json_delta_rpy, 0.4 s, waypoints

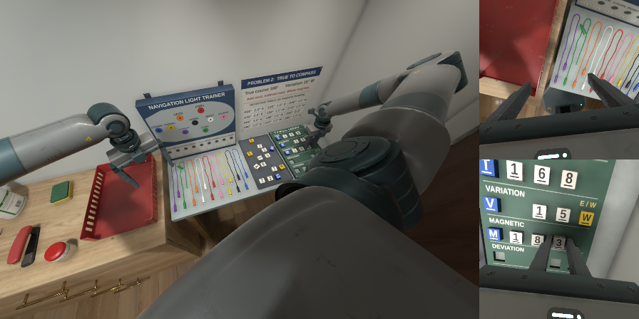R 285 -765 29, 0 0 -100, -42 -91 0, 33. L 560 -22 222, 0 0 -100, 0 -100 0, 128. Base. Camera 109 -53 750, 43 -39 -81, -67 -74 0

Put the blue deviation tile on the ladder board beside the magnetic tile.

{"right": {"position": {"x": 7.5, "y": 8.4, "z": 23.0}, "rotation": {"roll": 0.0, "pitch": 0.0, "yaw": 2.9}}, "left": {"position": {"x": 0.1, "y": 0.5, "z": 0.1}, "rotation": {"roll": 0.0, "pitch": -0.1, "yaw": 0.0}}, "base": {"forward": 0.1, "left": 0.1, "turn_left": 0.0}}
